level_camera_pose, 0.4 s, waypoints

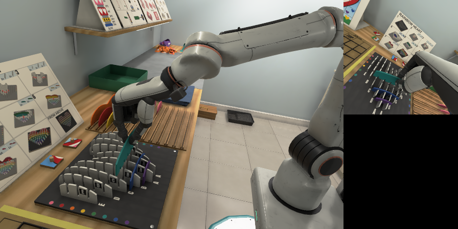R -77 338 487, -8 100 2, -96 -8 27, 0, tips 22 57 176, 24 77 178, 9 64 89, -15 61 79, -31 60 72. Base. Camera 1302, 5 46 89, 99 -12 0
R481585372492600502404492527000t500500500i500500500m500500500r500500500l500500500 B500500500

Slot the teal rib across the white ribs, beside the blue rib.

R481586372491600503405491528000t501514495i502486495m500499501r500501500l501499501
